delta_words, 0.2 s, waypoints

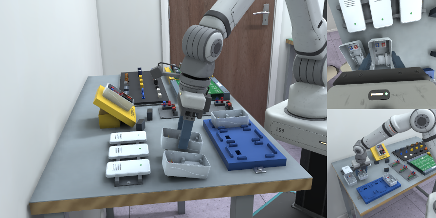R 33 329 703, -21 98 -1, -3 0 100, 56. Camera 1200, -1 34 94, 100 3 0

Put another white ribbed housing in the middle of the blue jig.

R right 21 up 41 away 9 ccw 1 tipright 2 close 3
